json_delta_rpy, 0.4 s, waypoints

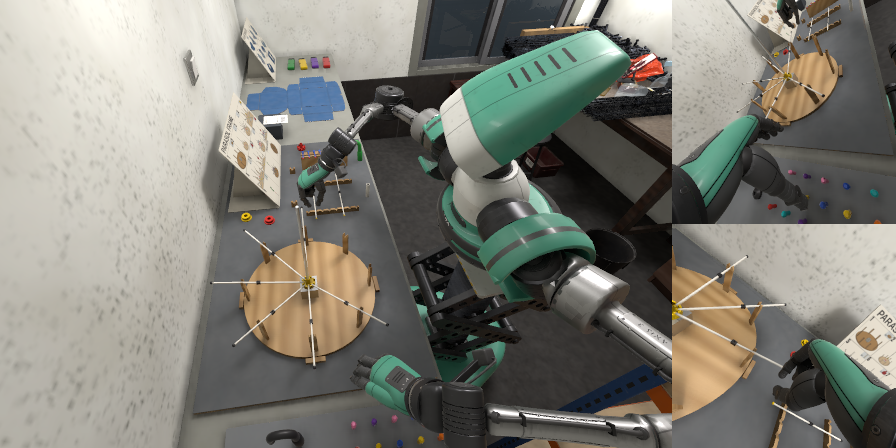R 476 -214 153, -4 2 -100, 100 -2 -4, 4, tips 15 33 125, 16 60 126, 7 43 74, -10 41 66, -21 39 60. L 379 349 177, 0 1 -100, -57 82 0, 96, tips 15 12 123, 21 -106 124, 4 -106 125, -12 -107 122, -28 -104 102. Base. Camera 494 516 826, -8 -68 -73, -99 14 -2

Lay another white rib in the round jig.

{"right": {"position": {"x": -71.1, "y": -134.4, "z": -52.6}, "rotation": {"roll": 13.8, "pitch": -0.6, "yaw": -0.1}, "grip": 0.05, "thumb": {"thumb_x": 0.1, "thumb_y": -0.1, "thumb_z": 0.0}, "index": {"index_x": -0.1, "index_y": 0.7, "index_z": -0.5}, "middle": {"middle_x": 0.0, "middle_y": 0.0, "middle_z": 0.1}, "little": {"little_x": 0.3, "little_y": 0.0, "little_z": 0.1}}, "left": {"position": {"x": 0.0, "y": 0.3, "z": -0.1}}, "base": {"forward": 0.0, "left": 0.1, "turn_left": 0.0}}
